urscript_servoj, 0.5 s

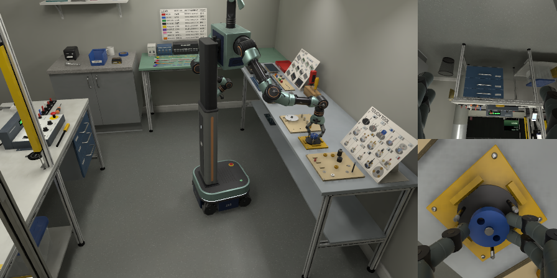R joints 13 41 65 40 -84 31, 450 -553 918, 0 0 -100, 68 -73 0, 42, tips 0 -29 145, 12 30 147, -12 30 146. L joints -41 7 102 1 -111 84, -28 298 848, -76 10 -65, -14 -99 0, 126, tips 0 75 145, 12 -74 147, -12 -74 147. Torso joints 887. Base. Camera -720 -1947 1964, 25 80 -54, 95 -30 -1
servoj([0.2292, 0.7151, 1.1430, 0.6960, -1.4700, 0.5395]) # right
rq_move(170) # right
set_thumb([0.000, -0.029, 0.145]) # right
set_index([0.012, 0.030, 0.147]) # right
set_middle([-0.012, 0.030, 0.146]) # right
servoj([-0.7097, 0.1296, 1.7852, 0.0254, -1.9386, 1.4673]) # left
rq_move(0) # left
set_thumb([0.000, 0.075, 0.145]) # left
set_index([0.012, -0.074, 0.147]) # left
set_middle([-0.012, -0.074, 0.147]) # left
set_torso([0.887])
set_base([0.000, 0.000, 0.0000])

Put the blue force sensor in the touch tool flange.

servoj([0.2236, 0.6891, 1.1176, 0.6617, -1.4253, 0.5336]) # right
rq_move(199) # right
set_thumb([0.000, -0.013, 0.140]) # right
set_index([0.012, 0.015, 0.143]) # right
set_middle([-0.012, 0.017, 0.143]) # right
set_base([0.000, 0.000, 0.0002])
